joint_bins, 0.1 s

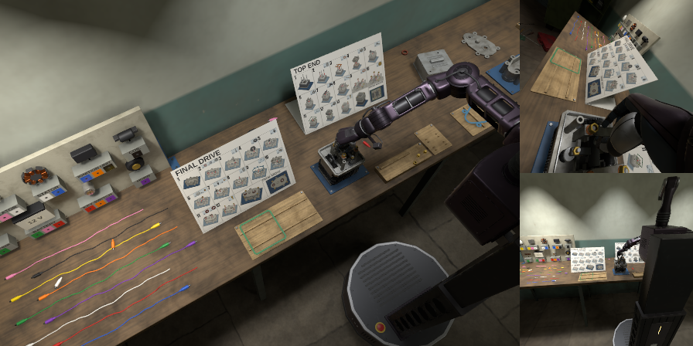R joints 86 11 -113 91 62 -35 39, 483 123 193, 0 0 -100, 53 85 0, 8, tips 13 25 104, 13 54 106, 5 37 62, -8 34 55, -18 33 49. Torso joints 797. Base. Camera -44 699 1407, 44 -20 -88, -49 -87 -5

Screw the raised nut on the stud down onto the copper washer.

127 126 130 133 121 123 136 25 128 128 128 128 128 128 128 128 128 128 128 128 129 128 129 128 128 128 128
